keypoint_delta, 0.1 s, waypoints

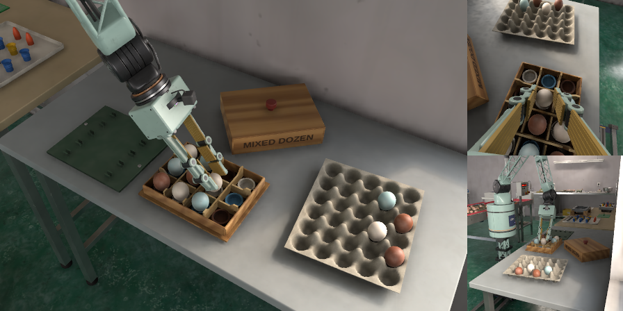R -45 806 710, 51 83 -23, -41 0 -91, 39. Base. Camera 876, 0 72 69, 100 -1 0

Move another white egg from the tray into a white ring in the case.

R500512500498500496502500504 B500500500
